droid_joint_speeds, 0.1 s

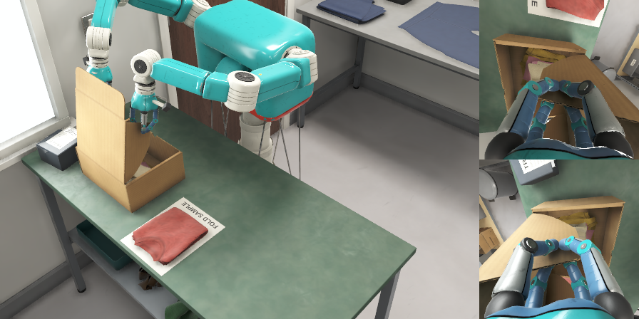R joints 119 46 -106 80 -65 70 99, 564 -152 266, 23 1 -97, -65 74 -14, 2, tips 0 -9 121, 9 0 122, 0 6 122, -6 0 122. L joints 100 35 -69 78 -92 94 122, 547 84 267, 24 2 -97, 51 85 14, 2, tips 0 7 123, 8 0 122, 0 -7 122, -7 0 123. Torso joints 416. Base. Camera 1192 1290 1257, -50 -58 -64, -74 67 -3

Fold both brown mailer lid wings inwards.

[0.07, 0.19, -0.08, 0.49, -0.25, -0.34, 0.35, 1.00, 0.000, 0.000, 0.000, 0.000, 0.000, 0.010, 0.000, 0.000, 0.000, 0.000, 0.000, 0.010, -0.03, 0.10, -0.05, 0.43, -0.19, -0.08, 0.31, 1.00, 0.000, 0.000, 0.000, -0.010, 0.000, -0.001, 0.000, 0.000, 0.000, 0.000, 0.000, 0.000, 0.000, 0.000, 0.000, 0.00]
